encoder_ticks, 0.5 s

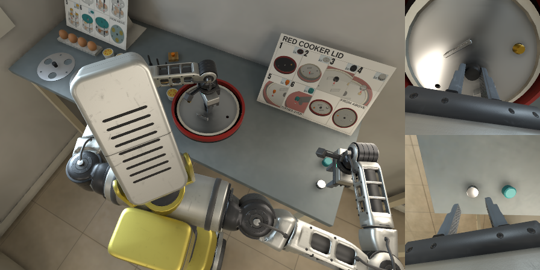R joints 116 104 -115 113 -96 93 -82, 292 -483 98, 0 0 -100, 100 4 0, 49. L joints 88 12 -90 81 -91 90 -165, 467 6 107, 0 0 -100, 80 59 0, 28. Torso joints 433. Base. Camera -82 -144 957, 44 14 -89, 26 -96 -3
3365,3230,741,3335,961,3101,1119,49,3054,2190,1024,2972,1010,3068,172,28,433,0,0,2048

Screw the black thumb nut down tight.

3365,3230,740,3335,961,3101,1119,49,3053,2190,1026,2973,1006,3068,399,43,433,0,0,2048
